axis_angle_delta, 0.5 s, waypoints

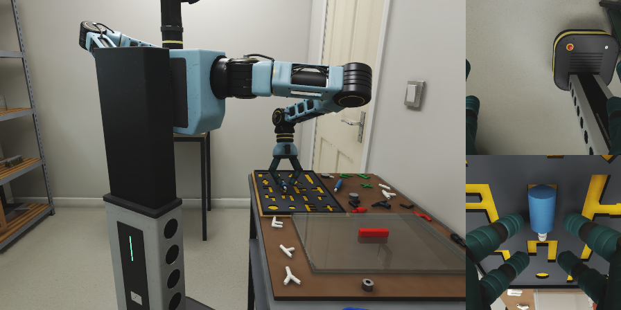R 261 -298 57, -29 -18 -94, 53 -85 0, 30, tips 19 -23 131, 19 23 131, -19 20 130, -19 -20 130. L 368 299 254, 0 0 -100, 0 -100 0, 112, tips 19 66 131, 19 -66 131, -19 -66 131, -19 66 131. Base. Camera -645 -620 430, 83 49 -29, 51 -86 1

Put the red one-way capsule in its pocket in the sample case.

right position: -0.8 -7.4 3.7; rotation: -0.05 0.13 -0.99 24.1; gripper: 3.0; thumb: 0.0 0.0 -0.1; index: 0.0 0.0 0.0; middle: 0.0 0.2 0.1; ring: 0.0 -0.2 0.1
left position: 0.0 0.0 0.0; rotation: 0.01 -1.00 0.02 0.1
base: 0.0 0.0 0.0
